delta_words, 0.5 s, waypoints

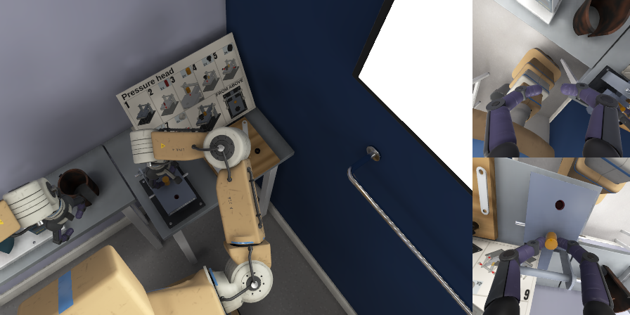R -220 1140 439, -1 100 0, -69 0 -73, 14, tips 0 -16 145, 0 15 146. L -438 1055 276, 0 100 0, 35 0 94, 27, tips 0 22 130, 0 -21 131. Base. Camera 2080, 0 91 41, 100 0 0

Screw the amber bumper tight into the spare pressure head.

R up 1 cw 25 close 14t500522489i500466480 L right 0 tipaway 0 open 1t500500500i500500500 B500500500
